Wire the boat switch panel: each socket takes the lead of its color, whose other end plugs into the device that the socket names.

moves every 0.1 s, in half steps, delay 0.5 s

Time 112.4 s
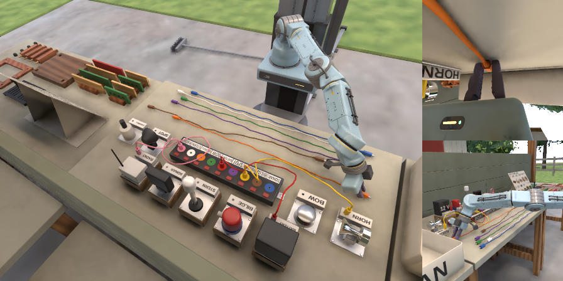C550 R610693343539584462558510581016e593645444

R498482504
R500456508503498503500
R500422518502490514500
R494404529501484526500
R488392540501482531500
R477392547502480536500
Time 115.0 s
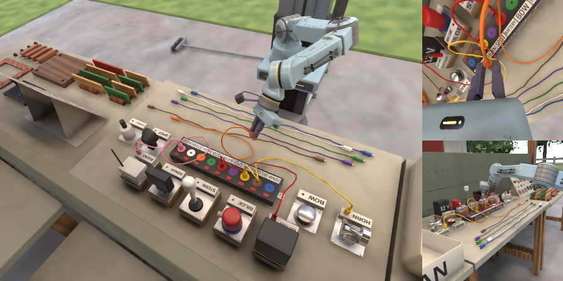C550 R516652380450577461460520590013e602615452

R469582495502488523500
R487576498501494510500e498558486
R500556497
R501540499
R500520500
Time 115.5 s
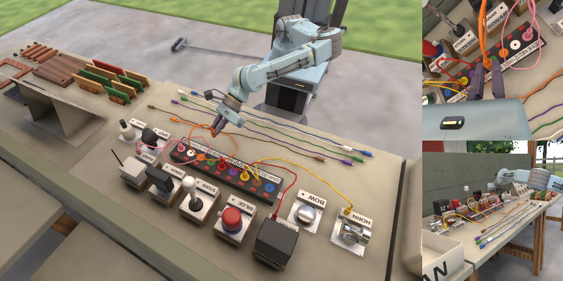C550 R488655384437560451441504581013e591621449

hold
hold
hold
hold
hold
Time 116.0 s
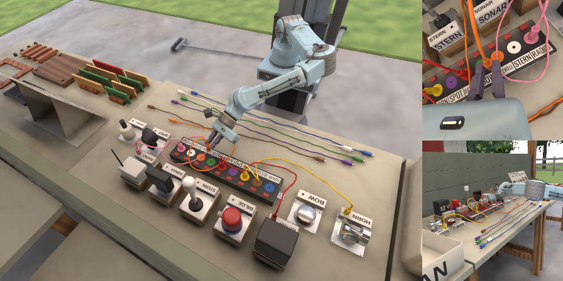C550 R484672383434554447436498577013e590634445

R500498500
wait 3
R499510501
R497518503
R496518504
R494510505
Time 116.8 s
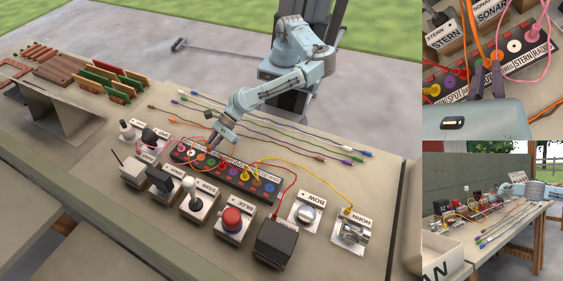C550 R484673383435554447436498577013e590634445

R488506508
R480502510
R474500515
R468498518
R465498521
R465498521
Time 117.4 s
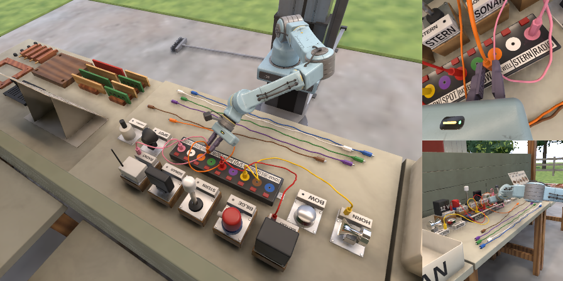C550 R483676384435554447436498577013e589636445

R471498518
R477496513e484504501
R490488504
R499478496
R505480485
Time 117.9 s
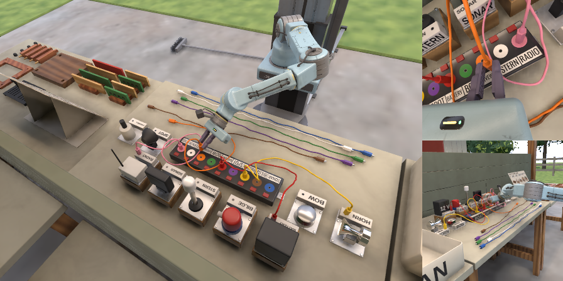C550 R476676388435554447436498577013e583636445

R509490474
R509498468
R510498469
R507498475
R507498481
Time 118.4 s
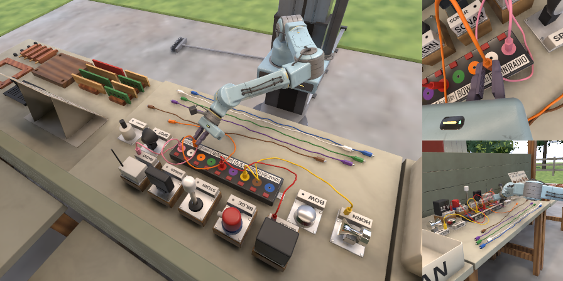C550 R471673390435554447436498577013e580635445

R502500490
R502500496
hold
hold
R510514496
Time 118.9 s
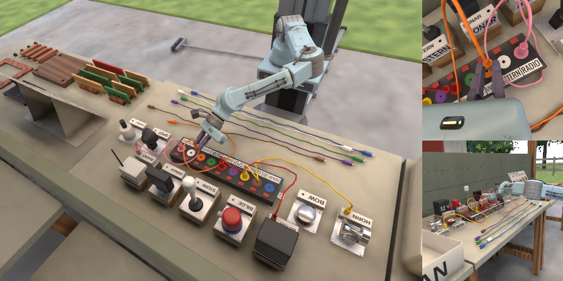C550 R473672383435554447436498577013e579634445

R516524494
R513524494
R503516500
R500512500
R500512500
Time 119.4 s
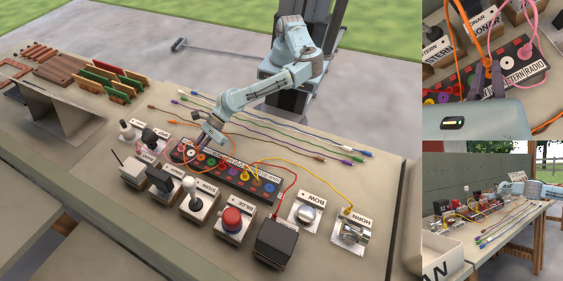C550 R474672382435554447436498577013e579635445

R500516500
R500520500
R500520500
hold
hold
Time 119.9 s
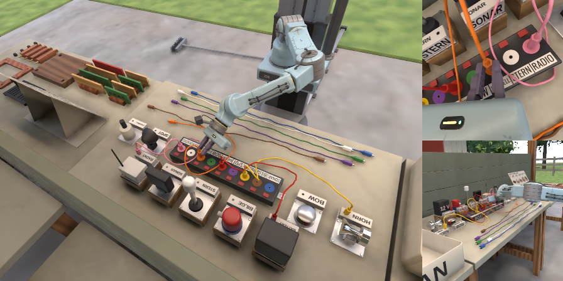C550 R476677381435554447436498577013e581637445

R500520500e499514499
R500526500
R500530500
R500534500
hold
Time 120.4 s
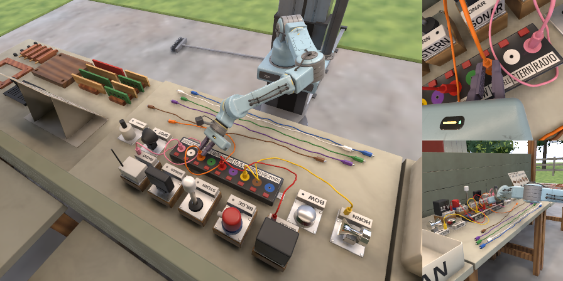C550 R476678381434553446436498577013e581639444

hold
hold
R500512500
R501500501
R501498501
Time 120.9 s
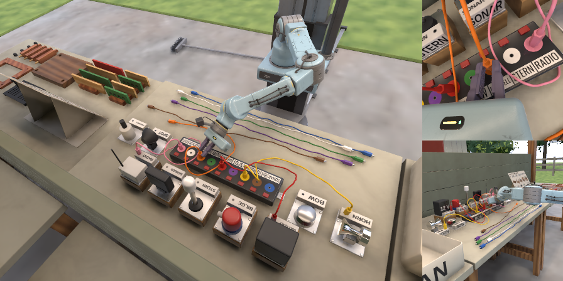C550 R476679381434552446436499577013e581641444

hold
hold
R501498501500500500510
hold
hold
hold
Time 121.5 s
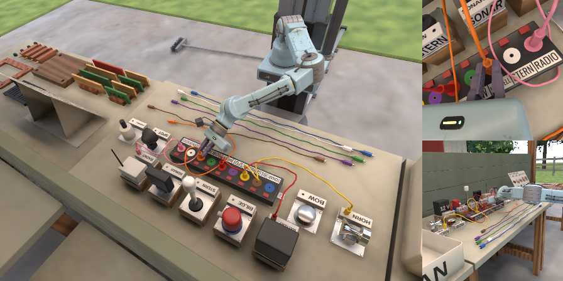C550 R476679381434554447436498577013e581640444

R501500501
R501502504
R508500512
R521496521
R524486527508494503500
R508476527519484510500
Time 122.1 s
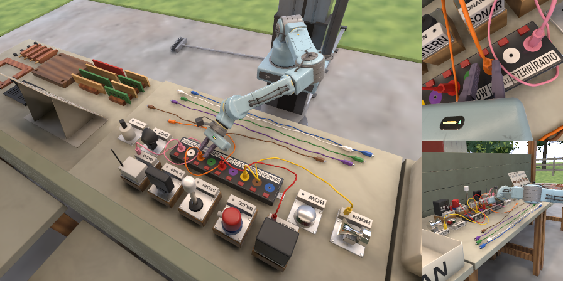C550 R476679381434554447436498577023e581639444

R494472529527478516500
R491470529534472520500
R493472528536470522500
R490470528536470522500e494500500
R490472528537470521500e492502500
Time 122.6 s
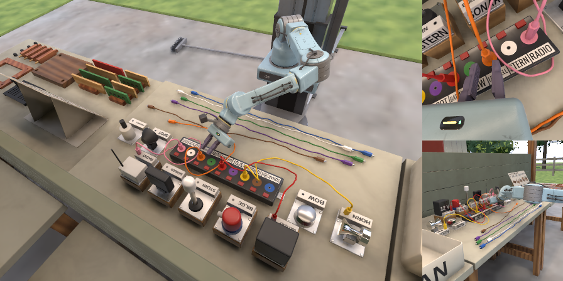C550 R480678385435554447435495576023e586638445

R490472528537470521500
R490472528536470519500
R491474526536468519500
R492480524537468518500
R493482519540470515500
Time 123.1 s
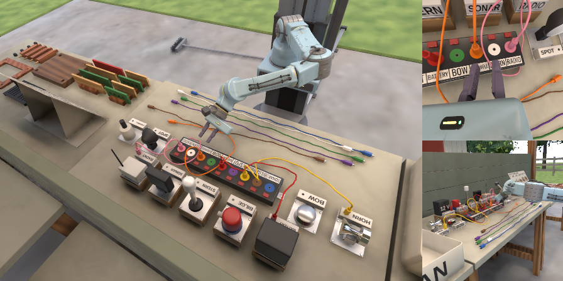C550 R478670393438559448422463551023e586636445

R487480525539470511500
R478476536541470507500
R466474543542470502500
R458480546541470501500
R449490548543470500500e427488514
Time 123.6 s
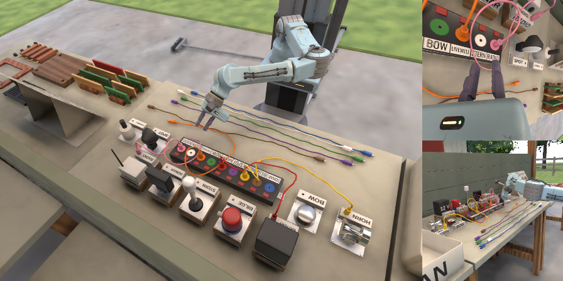C550 R475663400442565452423437509023e583634445

R446496545543472500500e425496515
R445500544541472501500e427500517
R444500545542470502500
R444508545544470501500
R445512544543472500500
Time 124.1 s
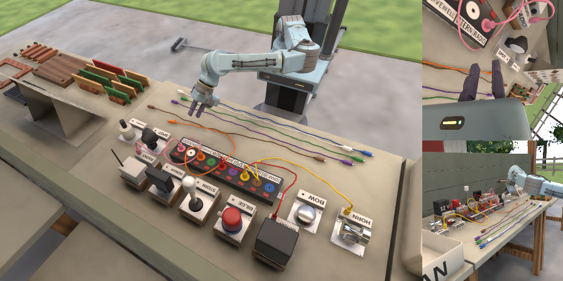C550 R468657410450578464430438463023e572628447

R448522544543472500500
R454532538541472501500
R464548529542470502500
R473560521541472501500
R485568513533478500500
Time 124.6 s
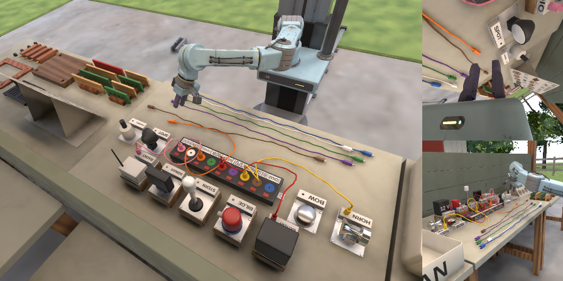C550 R453657422456589485446461425023e551628452

R494568505
R499558501
R500542500
R500526500e503524497
hold
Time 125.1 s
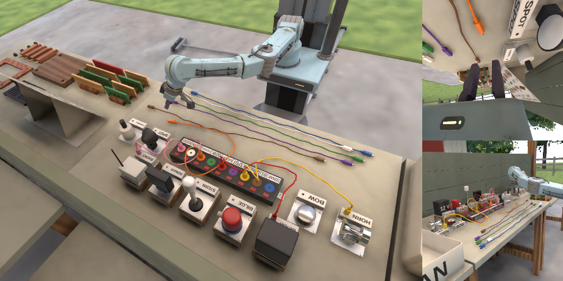C550 R442668431457590510470496405023e538637456

hold
R500498500500500500500
hold
R500512500
R503530500
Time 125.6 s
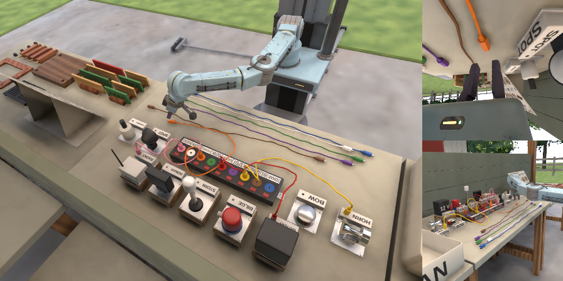C550 R441681432456589514474502403023e538646455

R504542499
R504544499
R501536499
R500526500
R499516501
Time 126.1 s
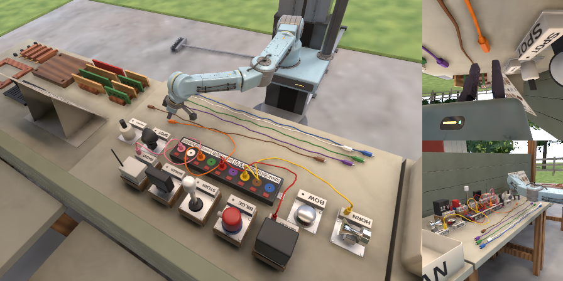C550 R441683432456589514474502403023e538649455

hold
R500506500501502499500
R500506500501502499476
hold
hold
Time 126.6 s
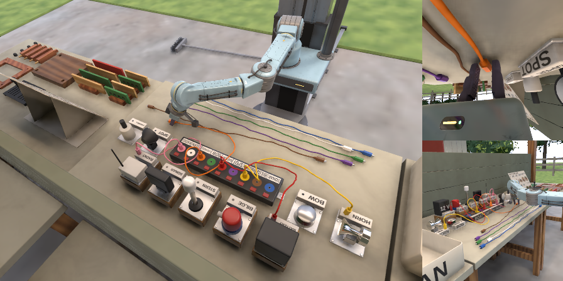C550 R442692432456589514474502403023e539653454

hold
hold
hold
hold
hold
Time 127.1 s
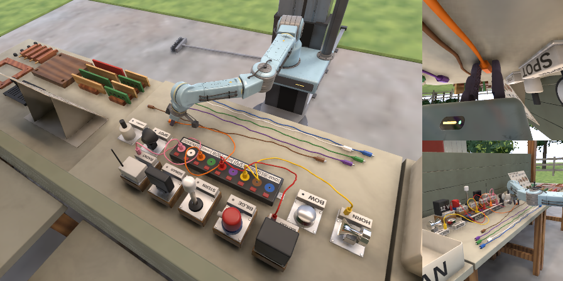C550 R442692432456589514473503404016e539653454

R500484500
R500462500496502498500
R501446499482516495500
R503448497469528490500
R502448496464532489500
